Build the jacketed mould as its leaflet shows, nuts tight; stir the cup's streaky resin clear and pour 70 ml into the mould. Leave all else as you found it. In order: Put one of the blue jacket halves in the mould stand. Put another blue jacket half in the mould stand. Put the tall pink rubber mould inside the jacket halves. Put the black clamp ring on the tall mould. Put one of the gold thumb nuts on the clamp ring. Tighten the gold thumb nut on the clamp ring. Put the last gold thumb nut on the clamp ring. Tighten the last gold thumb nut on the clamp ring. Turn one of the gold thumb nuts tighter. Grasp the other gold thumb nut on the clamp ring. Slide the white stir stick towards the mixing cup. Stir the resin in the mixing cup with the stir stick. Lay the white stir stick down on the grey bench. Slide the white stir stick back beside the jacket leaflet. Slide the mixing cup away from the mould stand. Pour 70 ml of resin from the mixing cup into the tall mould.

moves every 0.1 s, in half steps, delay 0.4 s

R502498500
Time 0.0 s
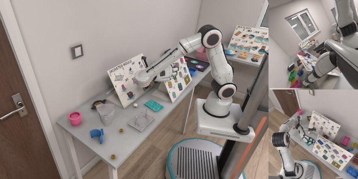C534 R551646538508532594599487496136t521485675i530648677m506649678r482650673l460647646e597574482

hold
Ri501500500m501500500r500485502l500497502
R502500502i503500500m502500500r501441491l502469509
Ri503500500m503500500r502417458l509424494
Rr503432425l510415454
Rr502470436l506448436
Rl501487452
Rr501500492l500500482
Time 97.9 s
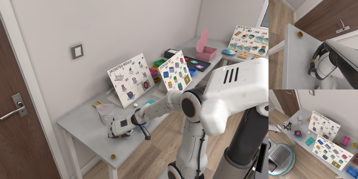C534 R479717441487591539402495479006t525546655i525584657m509563593r485560583l469558575e553588360

R502508498
R500498500i501497498m500500501
R500498500i501496498
Rm500500499r500500499l501500499
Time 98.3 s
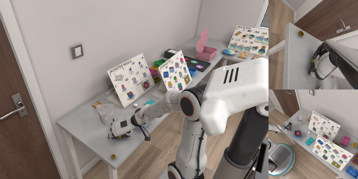C534 R479719441487591539402495479006t525546655i525584657m509562594r486559584l469558576e552588362

hold
hold
hold
Ri500497499
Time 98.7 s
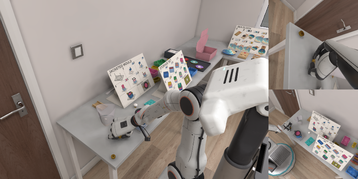C534 R479719441487591539402495479006t525546655i526584657m509562595r486559584l469558576e552588362

Rt500501499i500499499
Rt500499500i500501500
hold
Rt500498500i500502500
Rt500497500i500502500
Rt500495500i499505500m500500501r500500501l500500501
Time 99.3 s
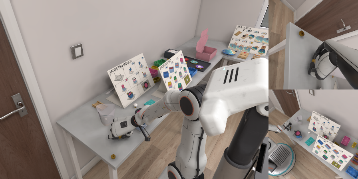C534 R479719441487591539402495479006t525546655i525584657m509562593r486559583l469558575e552588362

Rt500492500i499509500m500499506r500499503l500499502
Rm500500508r500500505
Rt499496500m500500508r500500505l500500502
Rm500500505r500501505l501500502
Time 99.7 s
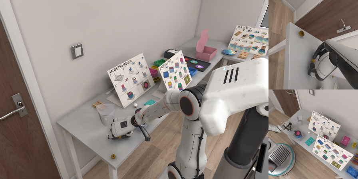C534 R479719441487591539402495479009t525544655i525586657m509562593r486559583l469558575e552588362

Rm500500503r500500503l501500502
Rt500501500m500500502r500500503l501500502
Rt500502500r500499502l500500502
Rl500500502
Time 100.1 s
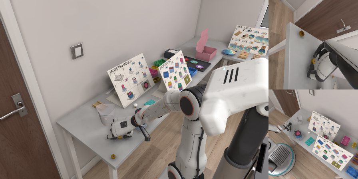C534 R479719441487591539402495479021t524536655i524595657m509562601r486559588l469557578e552588362

Rt500501500r500499501l500500502
Rr500499501l500500502
Rr500499501l501500502
hold
R500498500494500497500l501499501
R500496500488502497500
R500492504478506494500l500499501
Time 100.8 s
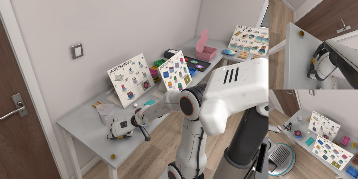C534 R479719441487591539402495479019t524538655i524595657m509562605r486558593l469557583e552588362

R500488504467508491500
R499490506461508488500
R499492506461508488500
R500492504469508491500
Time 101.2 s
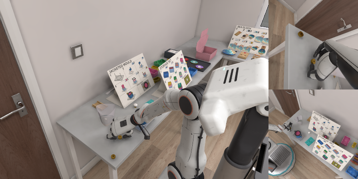C534 R479719441489594533402496480019t524538655i524595657m509562605r486557594l470556584e551588363

R502494502478504494500
R502496502488502497500
hold
R500500498
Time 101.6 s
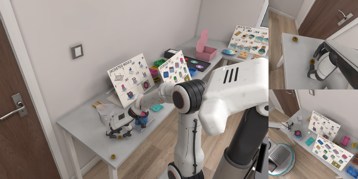C534 R479717441498600507401499487019t524538655i524595657m509562605r486557594l469555585e548589371

hold
hold
hold
R500500500500494500500
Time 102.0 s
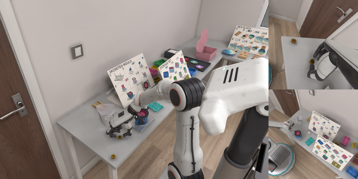C534 R480717441500600499401500489019t524538655i524595657m509562605r486557594l469555585e546590375

R500500500500486500500
R500500502500484500500
R500500502500486500500
R500502500500492500500
hold
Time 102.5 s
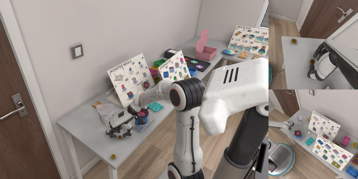C534 R480717440500600500401500487019t524538655i524595657m509562605r486557594l469555585e546590376

hold
hold
hold
R500500500
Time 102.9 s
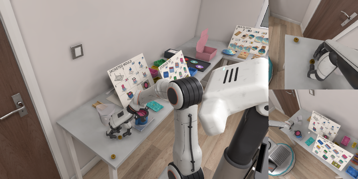C534 R480717441500600500403500477019t524538655i524595657m509562605r486557594l469555585e545591379

R500504500
R500506500
R502508500
R502508498
R500510498
R500508498
R500506500
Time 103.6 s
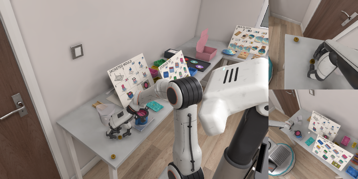C534 R479718441500600500403500477019t524538655i524595657m509562605r486557594l469555585e544591379

R502504500
R502498500i499501500
hold
hold
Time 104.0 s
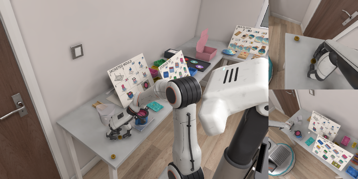C534 R479720441500600500403500477019t524538655i524595656m509562605r486557594l469555585e544591380

hold
hold
hold
Rt501504500i501496500
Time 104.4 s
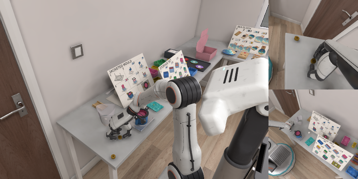C534 R479720441500600500403500477020t524538655i524596656m509562605r486557594l469555585e544591380

Rt501505500
Ri500495500
Ri500496500
Ri500495500
Rt500502500i501495500
Rt500503500i501495500
Rt500499500i500499500
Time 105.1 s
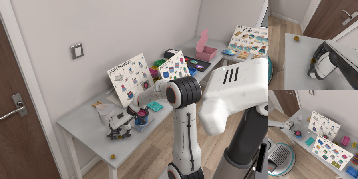C534 R479720441500600500403500477013t525542655i524591656m509562605r486557594l469555585e544591380

Rt500501499i500498499m500500499r500500499l501500499
R500502498t500504498i500496498m500500496r500500496l501501496
Rt501506497i501495497m500499495
Ri501496498m500500495r500500496l501501496
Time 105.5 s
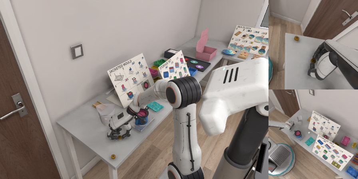C534 R479720441500600500403500477010t525543655i525587657m509562605r486557594l469555585e544591380

R502500500t501506498i501495498m500500495r500500496l501501497
R502500500t500506499m500500496r500500496l501501497
R502502500m500500496r500501496l500501497
Rm500500496r500501496l500501497
Rm500500496r500501496l500501497
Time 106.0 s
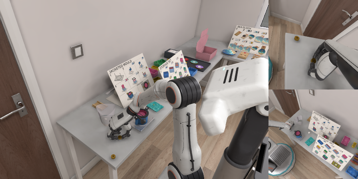C534 R479720441500600500403500477008t525544654i525586656m509561600r486557589l470556580e544591381

Rm500501496r499501496l500501497
hold
Rm500502498r499502498l500501498
hold
